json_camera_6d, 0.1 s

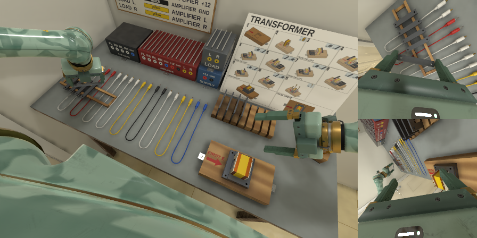R 239 42 462, -73 1 68, 43 79 44, 110. L -352 -145 638, -34 27 90, 89 -20 40, 95. Base. Head 25 60. Camera 576, 0 -51 -86
{"right": {"position": [0.239, 0.042, 0.462], "rotation": [0.530, -0.615, 0.583, 0.428, 0.788, 0.442], "gripper": 0.110}, "left": {"position": [-0.352, -0.145, 0.638], "rotation": [-0.286, -0.942, 0.177, 0.894, -0.196, 0.403], "gripper": 0.095}, "base": [0.000, 0.000, 0.000], "head": [0.442, 1.039]}

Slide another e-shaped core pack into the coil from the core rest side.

{"right": {"position": [0.249, 0.017, 0.482], "rotation": [0.339, -0.866, 0.367, 0.567, 0.499, 0.655], "gripper": 0.110}, "left": {"position": [-0.302, -0.121, 0.619], "rotation": [-0.081, -0.936, 0.342, 0.969, 0.007, 0.248], "gripper": 0.085}, "base": [0.000, 0.000, 0.000], "head": [0.444, 1.037]}
